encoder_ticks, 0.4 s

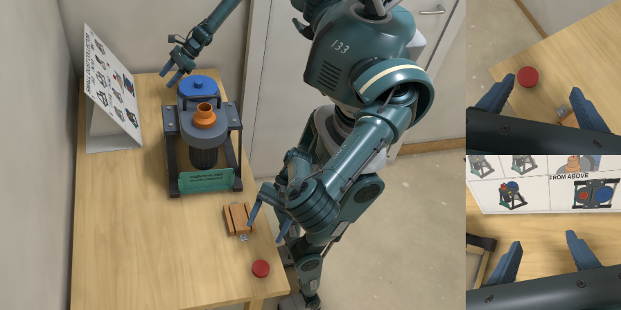R joints 89 75 -136 89 58 1 -147, 491 -457 127, 68 18 -72, 25 -97 0, 63. L joints 73 37 -133 131 -156 102 157, 307 251 119, 47 46 -75, 70 -72 0, 80. Torso joints 494. Base. Camera 598 860 1084, -20 -67 -72, -97 22 6
3065,2897,500,3059,2707,2062,372,63,2881,2473,535,3535,273,3204,3840,80,494,0,0,2048

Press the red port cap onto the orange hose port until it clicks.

3069,2897,496,3059,2707,2062,373,63,2817,2510,497,3461,183,3131,3845,80,494,0,0,2048
